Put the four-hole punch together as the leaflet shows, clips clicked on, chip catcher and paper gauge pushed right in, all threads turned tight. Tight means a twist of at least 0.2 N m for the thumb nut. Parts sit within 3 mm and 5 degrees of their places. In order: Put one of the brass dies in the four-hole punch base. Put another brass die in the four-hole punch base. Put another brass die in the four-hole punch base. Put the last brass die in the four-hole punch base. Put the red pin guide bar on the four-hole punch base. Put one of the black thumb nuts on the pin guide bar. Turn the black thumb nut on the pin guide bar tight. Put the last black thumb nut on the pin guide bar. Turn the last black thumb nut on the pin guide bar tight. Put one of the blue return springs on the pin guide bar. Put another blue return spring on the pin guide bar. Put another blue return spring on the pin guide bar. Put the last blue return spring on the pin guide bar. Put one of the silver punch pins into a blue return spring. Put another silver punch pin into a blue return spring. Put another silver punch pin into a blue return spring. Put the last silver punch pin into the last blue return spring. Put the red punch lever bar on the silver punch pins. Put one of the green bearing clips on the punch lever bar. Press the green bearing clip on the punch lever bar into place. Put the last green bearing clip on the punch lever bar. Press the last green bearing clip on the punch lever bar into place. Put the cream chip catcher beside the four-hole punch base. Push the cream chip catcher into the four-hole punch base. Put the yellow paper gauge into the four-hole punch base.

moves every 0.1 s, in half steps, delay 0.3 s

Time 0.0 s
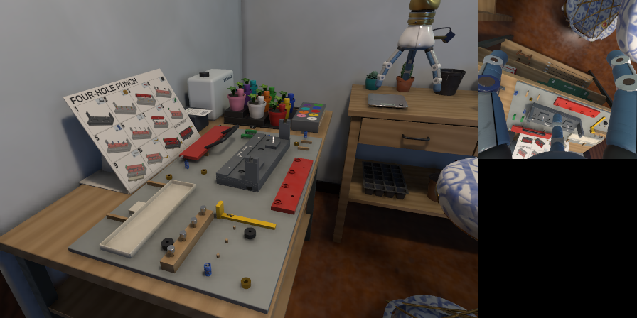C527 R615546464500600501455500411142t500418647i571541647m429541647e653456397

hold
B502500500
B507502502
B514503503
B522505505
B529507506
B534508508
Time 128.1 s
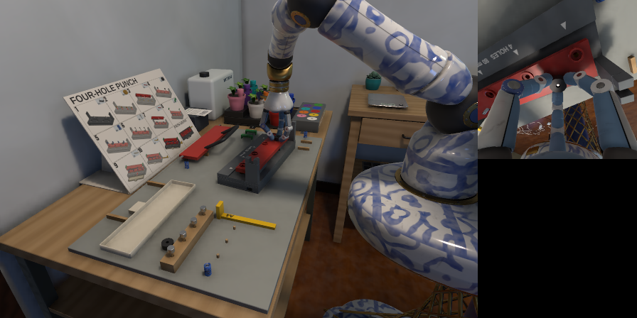C527 R526590476500600500599500511019t500484646i516510647m484509646e531494401

R500498500500528500500i476486485
R500498500500522500500t500518490i474486484m522484485
R500498500500512500500t500521488i470486480m524482482
Rt500523486i467485477m526480479
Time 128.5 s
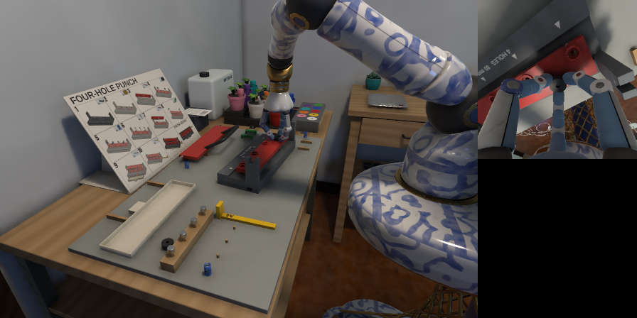C527 R526590476500600500600500496019t500484646i517508647m486511646e530495401

Rt500524485i465485475m527479478
Rm526478478
R499498502500504500500
R499498502500510500500
R499498502500514500500
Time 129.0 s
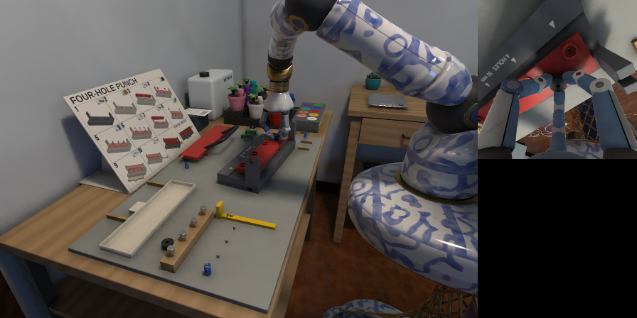C527 R526590476500600500600500491018t500484646i517507647m487511646e530496401

R501498503500516500500e493510496
R501498503500512500500i465486476m525477478
hold
Ri464488476m525476478
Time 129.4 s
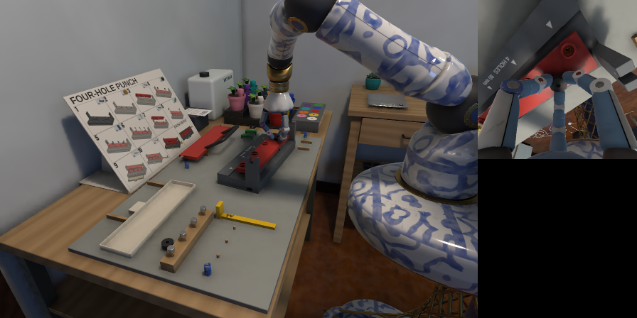C527 R526590475500600500599500484018t500484645i517507647m487511646e529496400

hold
hold
R502498501t500512494i480492490m515491491
Rt500499500i500499500m501503500
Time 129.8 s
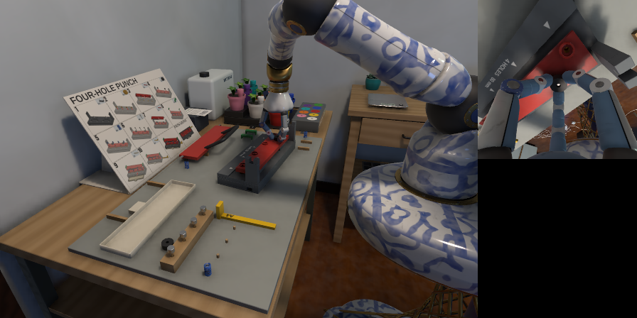C527 R526590475500600500598500481018t500485645i517507647m486508645e529497400

Rt500499500i501500500m500504500
Rt500498500m500504500
Rt500498500i501501500m500504500
Rt500498500i502502500m499503500
Rt500494500i504504499m496504500
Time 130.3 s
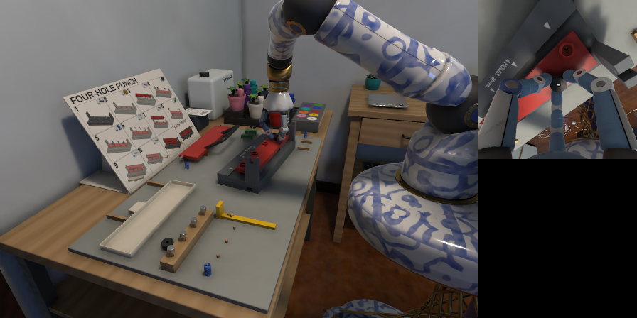C527 R526590476500600500598500481022t500482646i520507647m484509646e529497400

Ri502504499m495502500
Rt500496501i501503500
Rm498500500
R500498500i500501500
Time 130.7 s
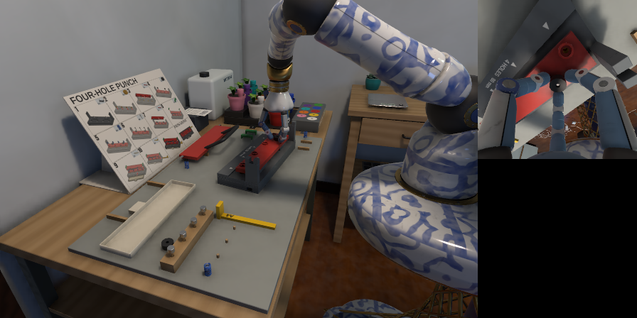C527 R526590476500600500598500480029t500478646i522510647m482513646e529497400

hold
R498484496500496500500
R493460489500488500500
R478446467500464500500
R459450438500432500500
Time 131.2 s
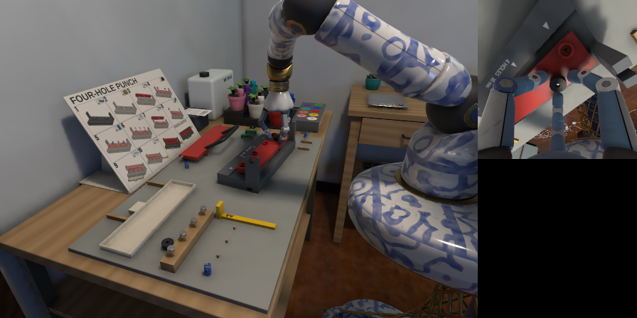C527 R526590476500600500598500481034t500475647i522512646m479513646e529497400

R445462414498408499500
R440474406498400499500e531458437
R439482406497398501500e532466444
R437488405499396502500e532468451
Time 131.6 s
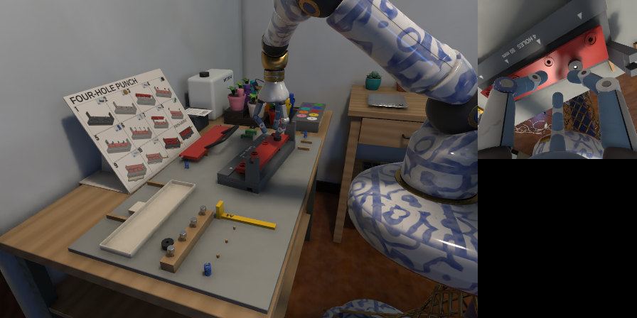C527 R520580466500600500599500516034t500475647i522512646m479513646e533490393

R438494403499394502500e532472460
R437496405498396499500
R437500405498396499500
R439502406497398501500
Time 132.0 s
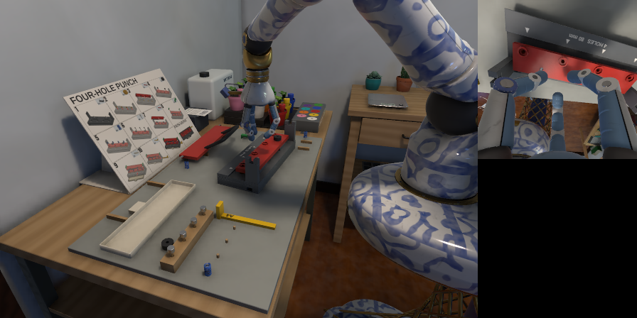C527 R505576444500600500553500585034t500475647i522512646m479513646e541480378

R439506406499398502500
R437508405499396502500e504502481
R439510406497396501500e495508484
R439514406497398501500e489512487
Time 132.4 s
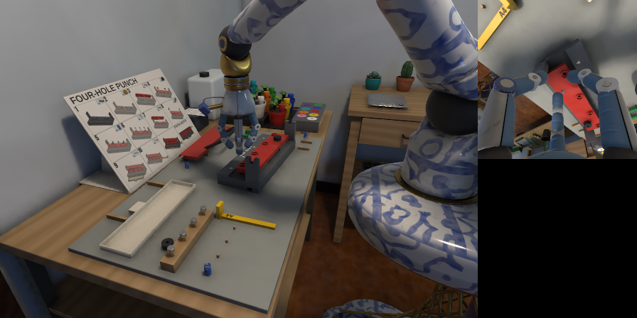C527 R493577426500600500489500599034t500475647i522512646m479513646e544478375

R438518407499398502500e484516488
R438522407499398502500e481522489
R439526408497398501500e475528491
R439530408497398501500
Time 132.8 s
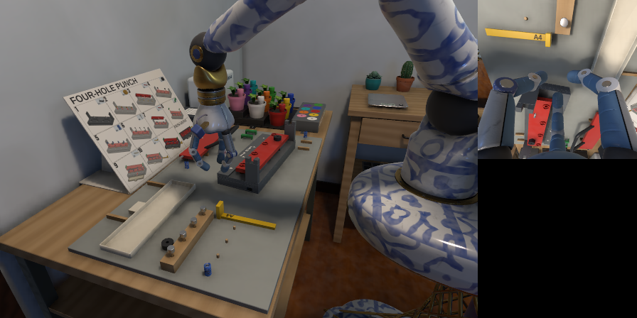C527 R480579406500600500424500565034t500475647i522512646m479513646e544479371

R441534409499400502500
R444540413499406502500
R449542423499416502500
R459540438497432501500
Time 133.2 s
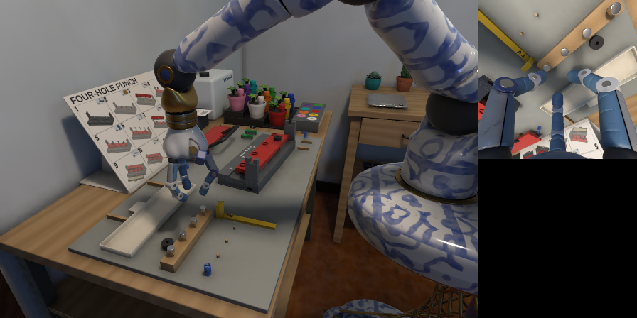C527 R467585387500600500400500496034t500475647i522512646m479513646e538486369

R475528458497456501500
R489514482499482502500
hold
hold
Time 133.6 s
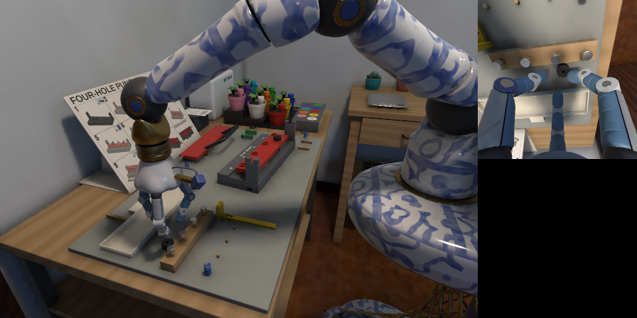C527 R457593371501600500418501443034t500475647i522512646m479513646e531495367

R499498502500500500500
hold
hold
R498512503t500502500i498500500m500499500
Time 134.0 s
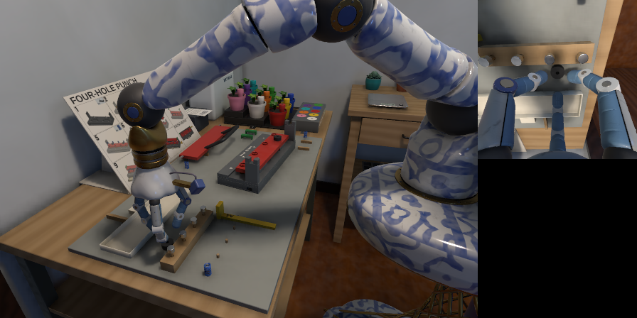C527 R456594370500600500420500440034t500475647i522512646m479513646e530497367

R494522503t500506498i493497498m506496498
R495526502t500502500i498499500m501499500
R499524502t500499500
R502520501i502501501m498501501
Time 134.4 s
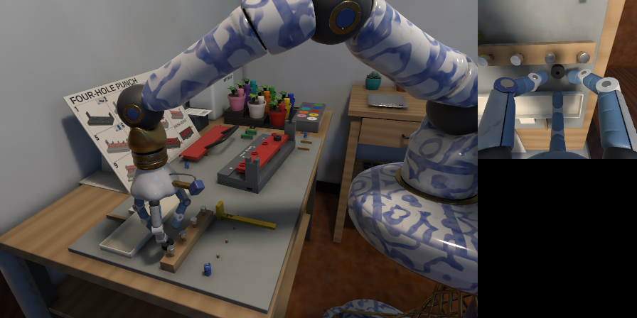C527 R455596371500600500420500440033t500476647i521512646m479513646e529498367

R500516500
R500514500
R500510500
hold
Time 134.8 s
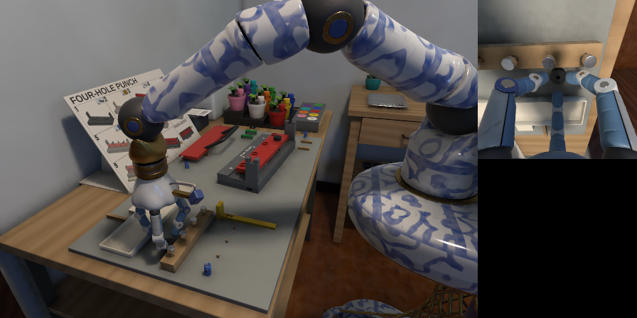C527 R455601371500600500420500440030t500477646i519511646m480512646e528501367

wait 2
R500500500t500505500i496498500m503498500
hold
Rt500505500i496498500m503498500
Rt500499500i501500500m504498501
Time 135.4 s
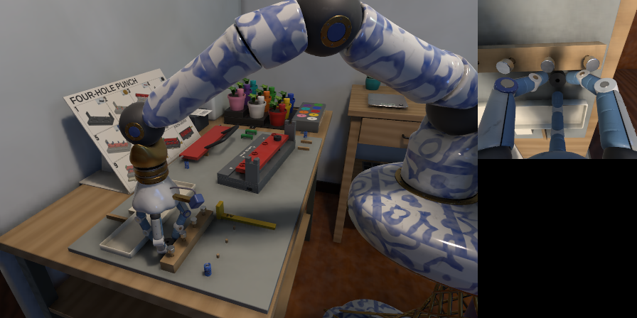C527 R455602371500600500420500440030t500476646i520511646m480512646e527502367

hold
Rm504497500
Rm505497500
Rm505497500
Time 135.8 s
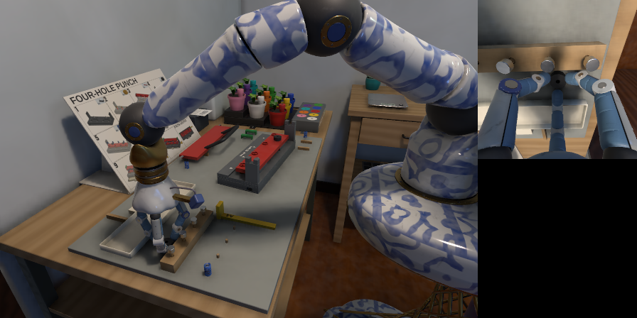C527 R455602371500600500420500440025t500480647i518511647m483510647e527502367

Rm505497500
Rt500502499i498499499m502499498
Rt500506498i493496497m506496496
Rt500508497i491495496m507496495
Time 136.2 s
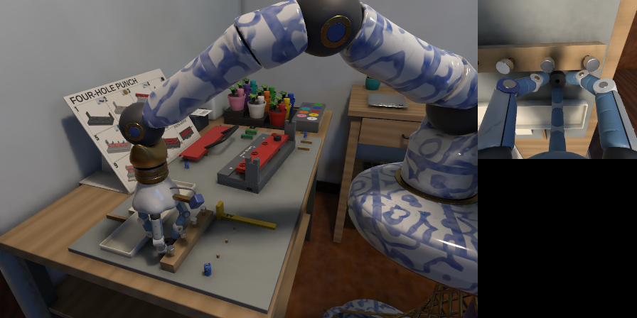C527 R455603371500600500420500440023t500478647i519511647m488507647e527502367

R502486501t500508497i491494496m508495495
R502464504500498500500t500509496i490493495m509494494e512482495
R515444518500490500500t500510496i489493495m510493494
R530430540500478500500
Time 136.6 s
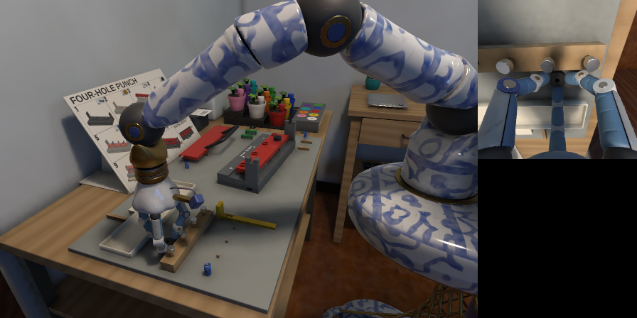C527 R455603371500600500420500440020t500479647i518511646m490506646e527502367

R543432561500468500500m509494495
R551444568500462500500t500511495i488492494m511493494
R553454569499462497500t500512495i487491493m512492493
R554460572499460497500t500513494i485490492m514491491
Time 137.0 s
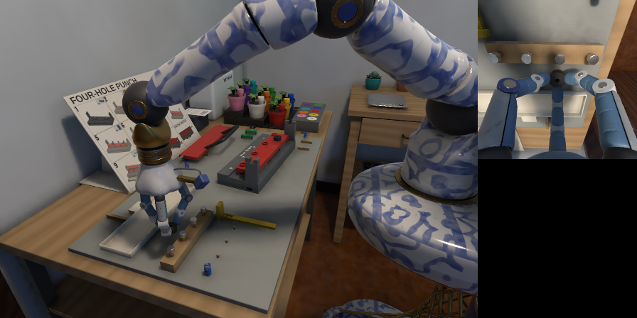C527 R458592375500600500425500434019t500479646i517510646m490506646e531494369

R555466573500460500500
R555472570500462500500
R555476570501460498500m513491492
R554480572501460498500e535472531
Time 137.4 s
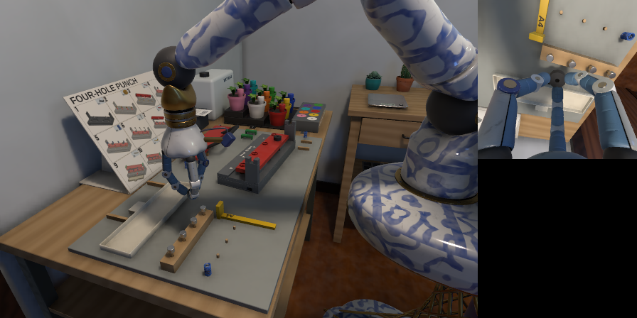C527 R469582389500600499446499416018t500480646i517510646m490506646e540481378

R554482572501460498500e534474529
R554484572501462498500
R552488571500462500500
R552492571500462500500
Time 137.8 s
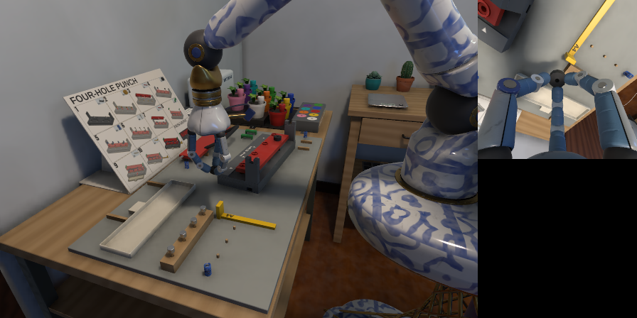C527 R481577404499600500472499404018t500480646i517510646m490506646e549473386

R553496569500460500500
R555502570501460498500
R554514572501460498500
R552526571500462500500
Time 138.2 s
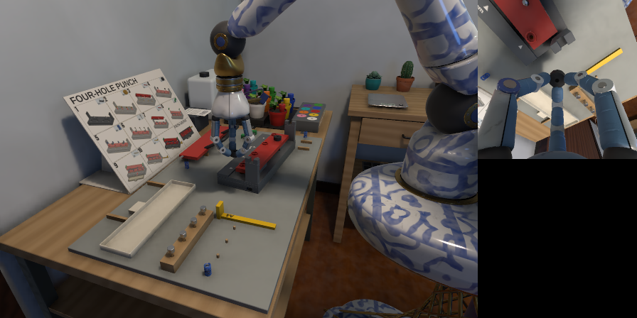C527 R492574419499600499500499400018t500480646i517510646m490506646e556468393

R543538559500468500500t500514494i486489492
R529548537500478500500
R517544519501488498500
Rt500510496i491492495m507494496
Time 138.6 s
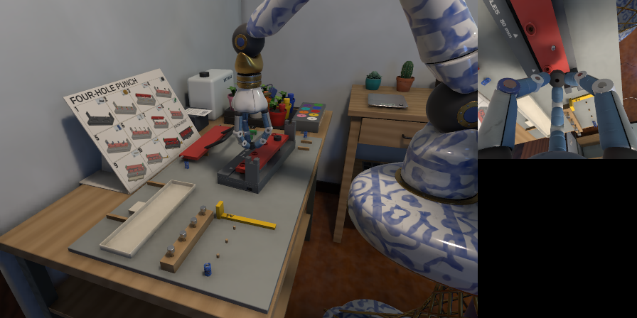C527 R503577434499600499528500404018t500480646i517510646m490506646e560467400

R502504501
hold
hold
R496504495509500500500
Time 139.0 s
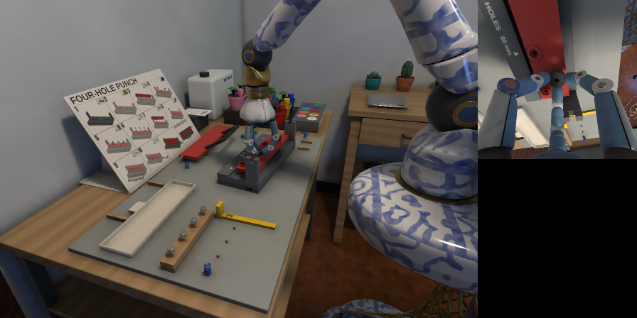C527 R508585439500600499539499408018t500479646i517510646m490506646e558469404

R492508493516500500500
R492510493514500499500
R497510498
R500508500
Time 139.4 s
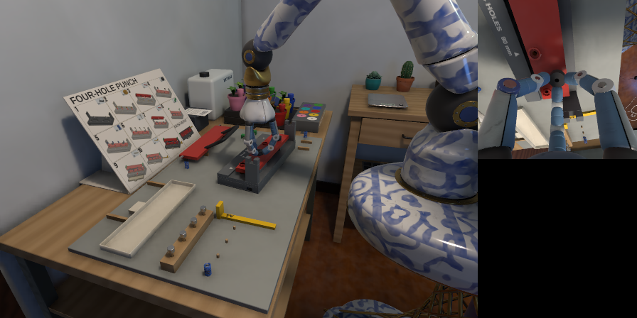C527 R507585439500600502538502408019t500479647i517510646m490505646e558469403

R502506501
R500506500
R500506500e494504494
hold
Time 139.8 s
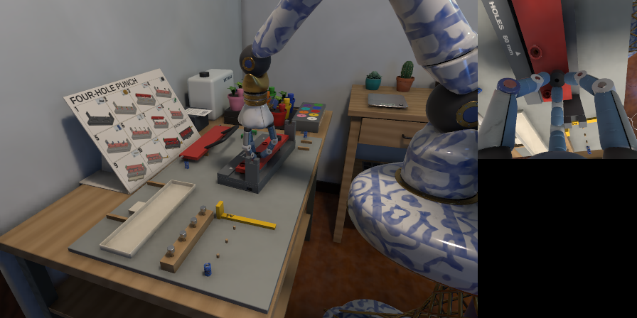C527 R506587439501600508538507408019t500479647i517510646m490505646e556470401

hold
Rt500511495m507494496
hold
Rt500508497i493494497m505495497
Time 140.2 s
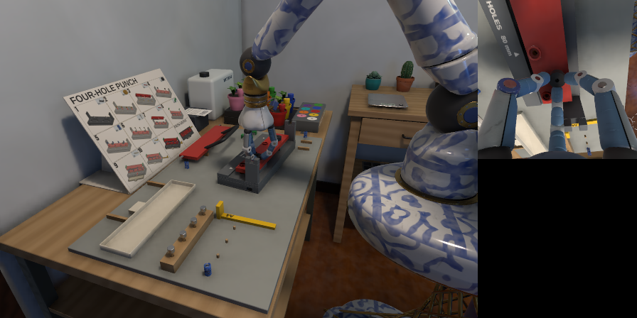C527 R507588439501600508538507408019t500479647i517510646m490505646e556470400

Rt500503499i498498499m502498499
Rt500499500i501500500m499500500
Rt500499500i501501500m499501500
Rt500498500i501501500m498501500
Rt500498500i502501500m498501500
Rt500494500i505503500m494504500
Rt500496500m490506500
Rt500499500i502501500
hold
Rm497502500
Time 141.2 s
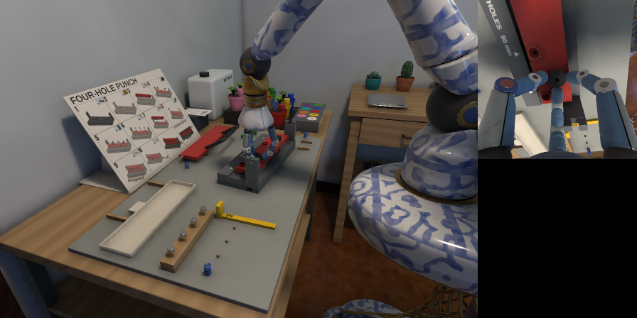C527 R506588439501600508538507408027t500475647i521512647m487507646e556470400

hold
hold
R502500501497500501500
R502502504496500500500
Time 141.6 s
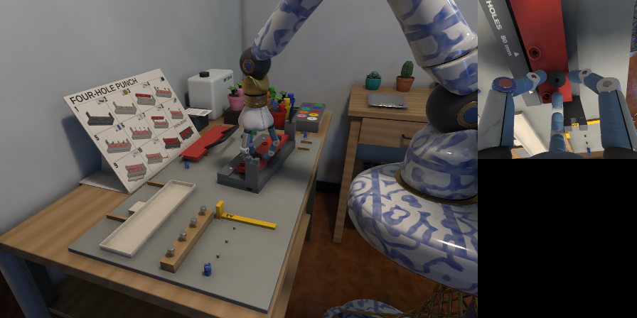C527 R506588439501600508538507408036t500474647i523513646m478513646e555470400

R503502506493500501500
R502502508491500500500
R502502508490500501500
R502502505492500502500
R501502503
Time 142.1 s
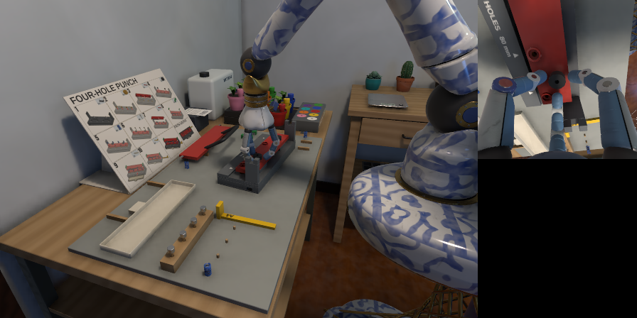C527 R507589439500600504538504408036t500474647i523513646m477513646e556471403

R502500501
hold
hold
Rt500504500i498499500m502499500
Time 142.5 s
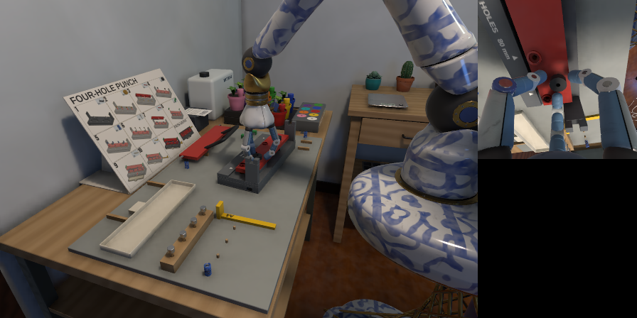C527 R507589440499600500538500408036t500474647i523513646m477513646e556471405

R502500501t500506500i496498500m504498500
Rt500506500
Rt500506500i496498500m504498500
Rt500506500i496498500m504498500
Rt500506500i496498500m504498500
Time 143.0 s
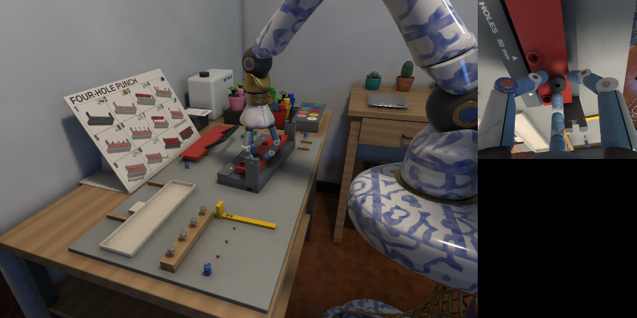C527 R507589440499600500538500408032t500477647i521512647m479512646e556471405

Rt500500499i496497500m504498500
Rt500504498i497498499m502498499
R501500498498502499500t500509496i492495496m508495496
R500500500500534500500t500514494i486492492m514492492
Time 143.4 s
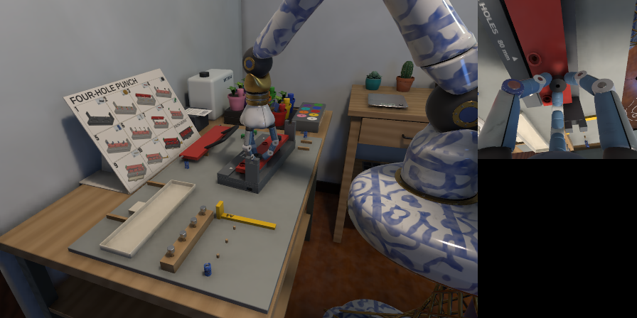C527 R507589441499600500538500408022t500483648i517510647m483510647e556471405

R500500500501576498500t500516493i484491491m516491491
R501498498501602498500t500514493
R501498498500608500500
R501498498500608500500e484504472
R501498498501610498500
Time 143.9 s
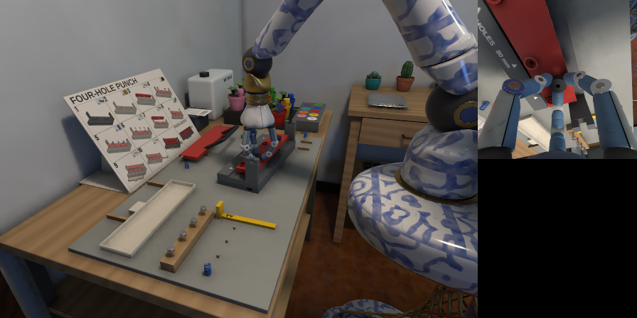C527 R507589441500600500514500401020t500484647i516509646m484510646e555471404

R501498498501610498500
R501498498500608500500
R500498500500608500500e482510471
R498498499500608500500
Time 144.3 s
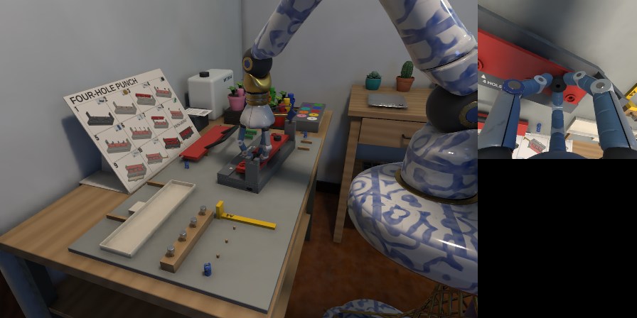C527 R508589441500600500439500420019t500484647i516509646m484510646e552472399

R498498499501608498500
R500498500501608498500
R498498499500610500500e481516469
R498498499500608500500
